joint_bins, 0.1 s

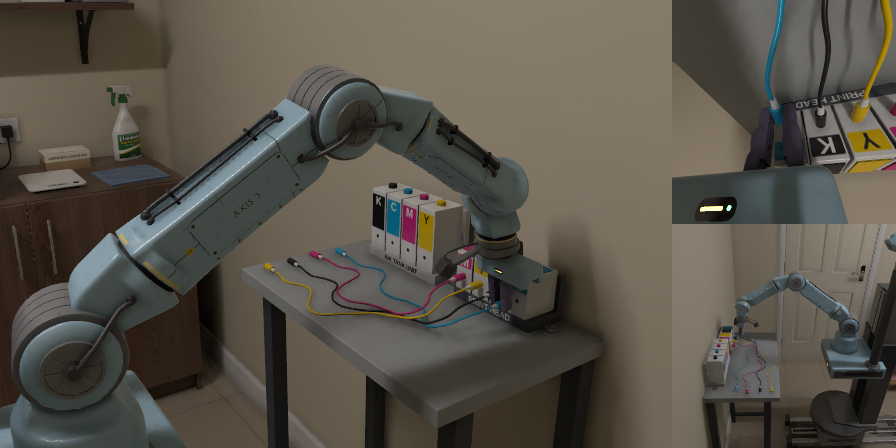R joints 9 49 10 75 -26 57 -10, 709 -41 61, 15 -1 -99, 3 100 -1, 11. Torso joints 484. Camera -62 -721 525, 53 79 -32, 83 -55 0

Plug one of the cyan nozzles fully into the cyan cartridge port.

128 128 128 128 128 128 128 2 128
